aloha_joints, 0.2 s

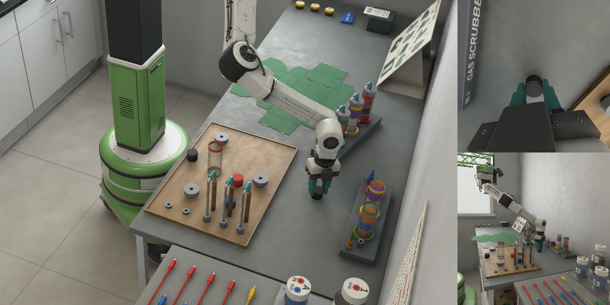R joints 75 74 -120 88 73 -60 75, 749 -322 832, 0 0 -100, -81 -59 0, 35. Torso joints 550. Base. Camera 932 -1696 2121, -26 71 -65, 92 38 6
[1.315, 1.286, -2.096, 1.529, 1.266, -1.055, 1.317, 0.38, 0.550, 0.000, 0.000, 0.000]

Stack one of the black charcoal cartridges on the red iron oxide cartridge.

[1.316, 1.288, -2.094, 1.533, 1.267, -1.058, 1.318, 0.32, 0.550, 0.000, 0.000, 0.000]
